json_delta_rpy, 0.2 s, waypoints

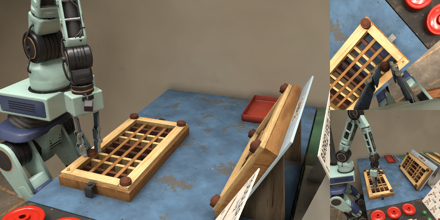R 274 -137 103, 1 1 -100, -49 -87 -1, 33. Base. Camera 941 -994 658, -40 83 -38, 91 42 -3

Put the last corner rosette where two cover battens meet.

{"arm": {"position": {"x": -33.0, "y": -39.0, "z": -0.3}, "rotation": {"roll": -0.5, "pitch": 0.3, "yaw": 0.6}, "grip": 0.00}}
